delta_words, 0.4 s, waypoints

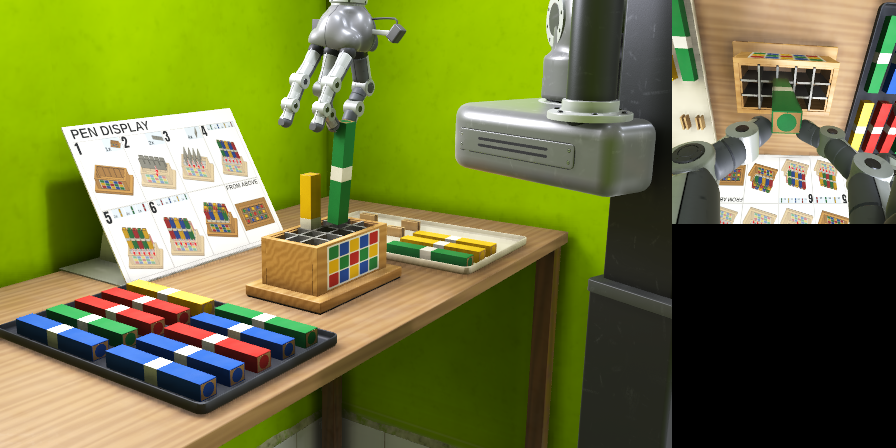R 9 141 1302, -6 100 0, -58 -3 -81, 21, tips 0 -23 176, 30 105 171, 0 21 178, -30 105 171. Base. Camera 433, 0 24 97, 100 0 0

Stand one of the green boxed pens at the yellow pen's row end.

R left 60 down 2 near 48 tipaway 0 close 15t500504499i500501500m500496499r500500500
